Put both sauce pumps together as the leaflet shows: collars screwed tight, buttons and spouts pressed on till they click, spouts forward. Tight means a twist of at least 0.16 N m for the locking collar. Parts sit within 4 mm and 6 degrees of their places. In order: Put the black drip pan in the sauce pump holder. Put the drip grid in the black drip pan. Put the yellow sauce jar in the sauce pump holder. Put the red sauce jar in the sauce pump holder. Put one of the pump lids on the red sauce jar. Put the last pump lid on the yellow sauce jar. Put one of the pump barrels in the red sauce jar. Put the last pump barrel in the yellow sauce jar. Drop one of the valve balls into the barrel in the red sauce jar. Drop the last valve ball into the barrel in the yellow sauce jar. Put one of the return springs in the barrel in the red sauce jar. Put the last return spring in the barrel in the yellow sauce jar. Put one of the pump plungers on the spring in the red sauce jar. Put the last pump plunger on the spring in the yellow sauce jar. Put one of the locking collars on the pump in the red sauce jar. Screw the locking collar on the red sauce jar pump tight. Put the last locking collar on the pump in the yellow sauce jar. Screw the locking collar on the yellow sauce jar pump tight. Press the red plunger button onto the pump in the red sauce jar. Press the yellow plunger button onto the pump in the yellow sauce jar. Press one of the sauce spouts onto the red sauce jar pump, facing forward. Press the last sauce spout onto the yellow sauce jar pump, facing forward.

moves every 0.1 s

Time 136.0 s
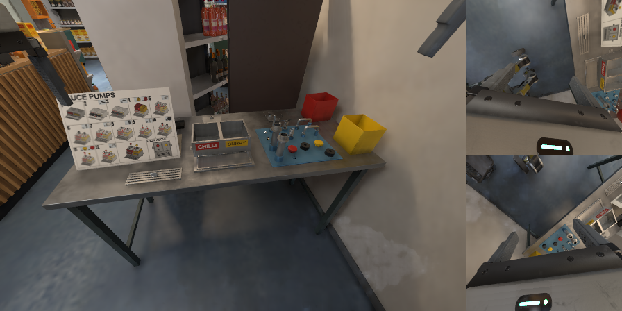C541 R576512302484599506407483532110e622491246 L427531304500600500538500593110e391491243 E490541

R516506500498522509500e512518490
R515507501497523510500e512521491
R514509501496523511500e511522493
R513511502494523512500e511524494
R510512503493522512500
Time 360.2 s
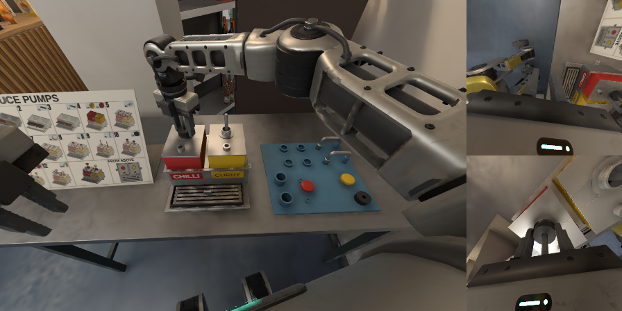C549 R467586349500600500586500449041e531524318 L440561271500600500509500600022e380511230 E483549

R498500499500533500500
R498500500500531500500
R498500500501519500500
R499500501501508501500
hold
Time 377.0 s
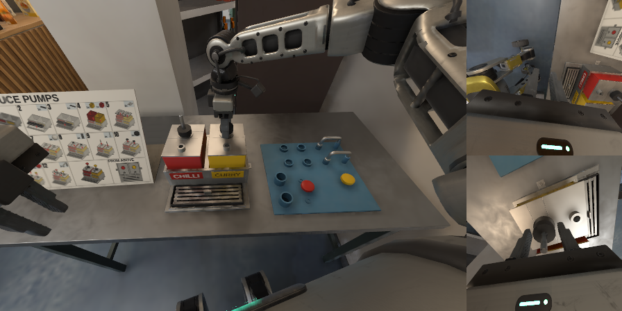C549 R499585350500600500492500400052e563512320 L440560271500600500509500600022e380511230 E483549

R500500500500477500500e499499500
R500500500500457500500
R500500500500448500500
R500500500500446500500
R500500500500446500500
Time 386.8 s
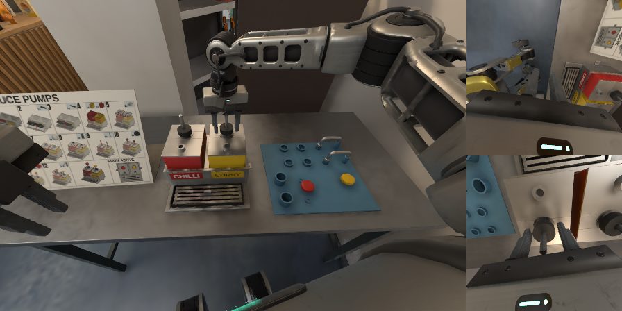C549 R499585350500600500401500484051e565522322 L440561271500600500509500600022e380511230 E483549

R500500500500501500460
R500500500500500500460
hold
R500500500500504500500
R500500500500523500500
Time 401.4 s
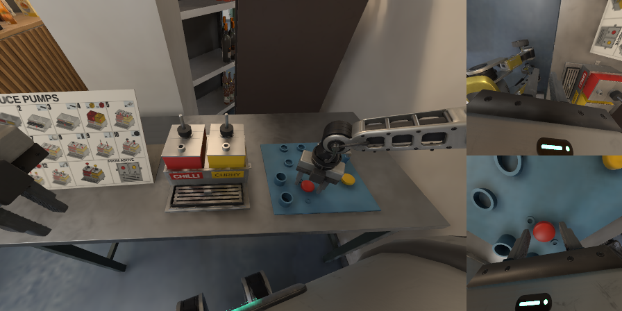C549 R565622322500600500589500454058e619530290 L440561271500600500509500600022e380511230 E483549

R500502500
hold
hold
R500500500500500500460
R500500500500500500460
R500500500500500500460
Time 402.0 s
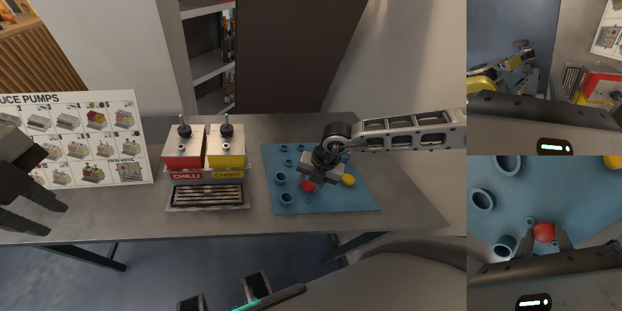C549 R565622322500600500589500454040e619530290 L440561271500600500509500600022e380511230 E483549

R500500500500500500490
R500495500500500500490
R499486500500500500490
R495472501
R489458503
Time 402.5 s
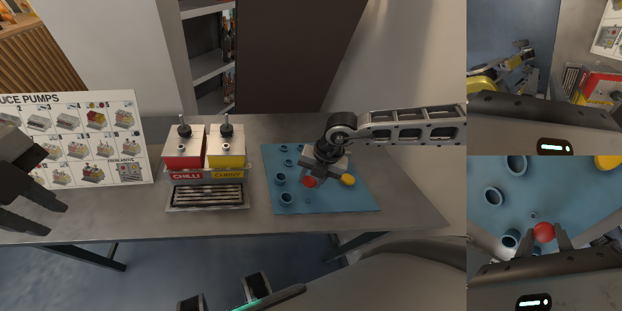C549 R564613323500600500589500454039e620529288 L440561271500600500509500600022e380511230 E483549

R477453506
R463458508
R453465511
R448471512
R446473513
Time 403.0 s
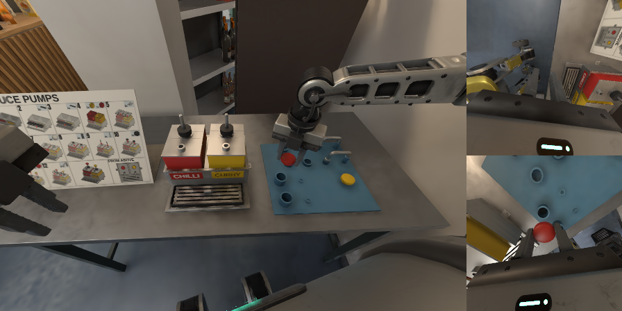C549 R541592328500600500589500454039e609523301 L440561271500600500509500600022e380511230 E483549

R446474513
R446474513
R446474513e453482524
R446473513e450483520
R446473513
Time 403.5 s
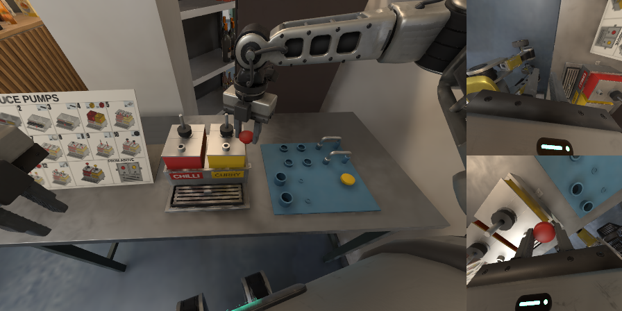C549 R510577335500600499589500454039e583514317 L440560271500600500509500600022e380511230 E483549

R446474512
R446474512
R446474513
R446474513
R448474512
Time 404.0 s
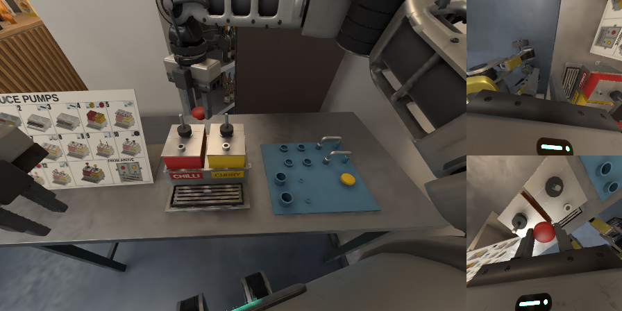C549 R480563341500600499589499454039e552509320 L440560271500600500509500600022e380511230 E483549

R452476512
R462484510
R475496507
R487507504
R495514502501500500500
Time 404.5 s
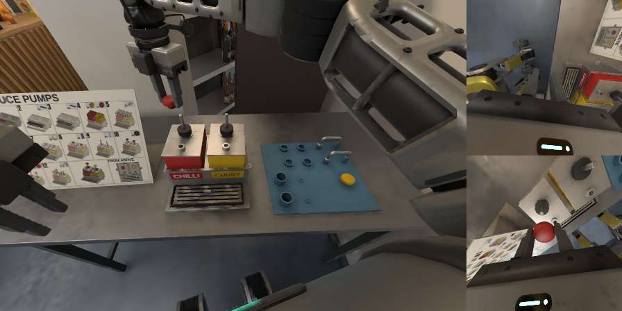C549 R465558345500600499589500454039e531509315 L440560271500600500509500600022e380511230 E483549

R499513501
hold
hold
hold
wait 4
R504504506
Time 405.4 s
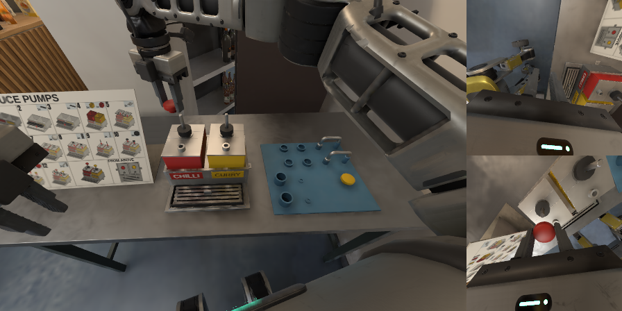C549 R465562345500600500589500454039e531511315 L440560271500600500509500600022e380511230 E483549

R506508512
R506512511
R504514506
R502510503
R500505501
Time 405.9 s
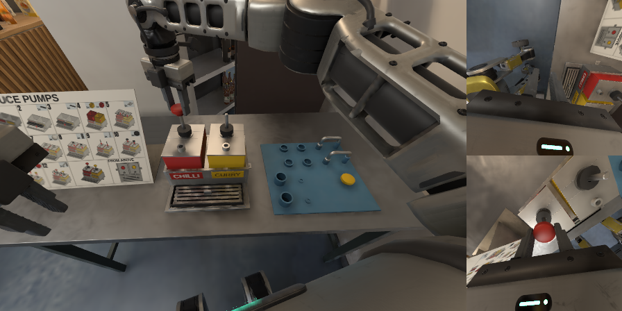C549 R467567349500600500589500454039e532514316 L440560271500600500509500600022e380511230 E483549

R500505500
R500506500
R500504500
hold
hold
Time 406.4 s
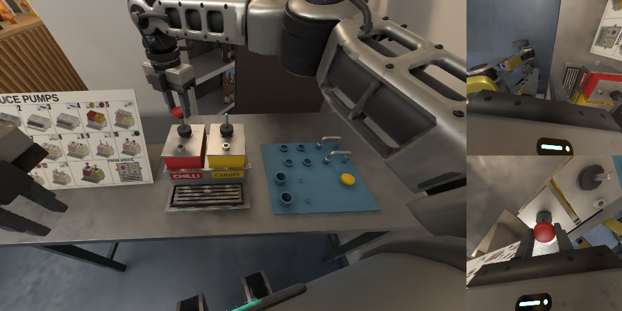C549 R467569349500600500589500454039e532515316 L440560271500600500509500600022e380511230 E483549

hold
R500503500
R500505500
R500507500
R500507500
R501507501
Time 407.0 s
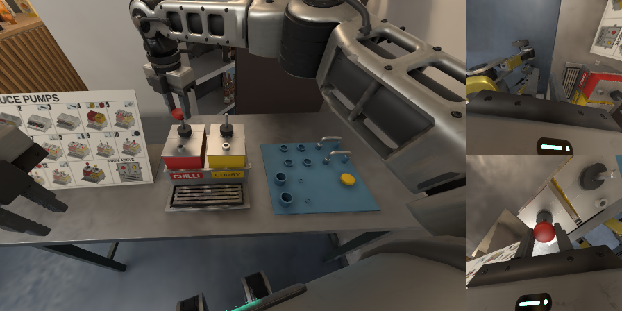C549 R467571349499600500589501454039e532516317 L440560271500600500509500600022e380511230 E483549

hold
hold
R501507500
hold
hold
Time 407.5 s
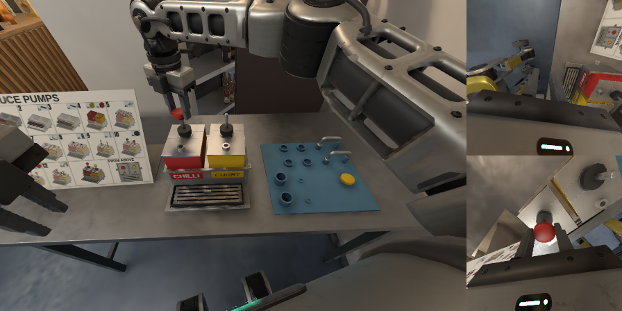C549 R467571349499600500589501454039e532516317 L440560271500600500509500600022e380511230 E483549

R501499500
R501490500
R500482500
R500481500
R500489500
